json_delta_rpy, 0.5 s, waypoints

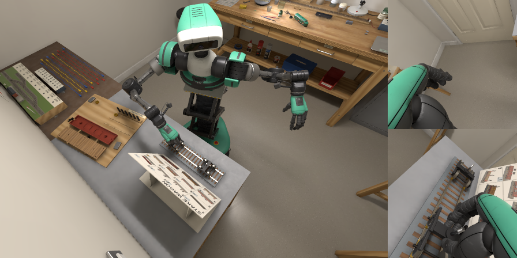R 496 -21 923, 0 0 -100, 34 94 0, 13, tips 15 33 124, 23 61 125, 6 61 125, -10 43 56, -22 42 51. L 240 539 1029, 0 0 -100, -90 -43 0, 96, tips 15 12 123, 21 -106 124, 4 -106 125, -13 -107 122, -28 -104 102. Base. Camera 927 305 1826, -50 -23 -84, -34 94 -5

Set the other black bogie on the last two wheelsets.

{"right": {"position": {"x": -1.2, "y": 0.2, "z": -13.8}, "rotation": {"roll": 0.8, "pitch": 0.0, "yaw": 0.4}, "grip": 0.00, "thumb": {"thumb_x": 1.1, "thumb_y": 15.1, "thumb_z": -4.6}, "index": {"index_x": -1.0, "index_y": -7.4, "index_z": -2.5}, "middle": {"middle_x": -0.8, "middle_y": -7.3, "middle_z": -3.4}, "ring": {"ring_x": -0.2, "ring_y": 0.3, "ring_z": -0.1}, "little": {"little_x": 0.6, "little_y": -0.8, "little_z": 0.7}}, "left": {"position": {"x": 0.0, "y": 0.3, "z": -0.2}}, "base": {"forward": 0.1, "left": -0.2, "turn_left": 0.0}}
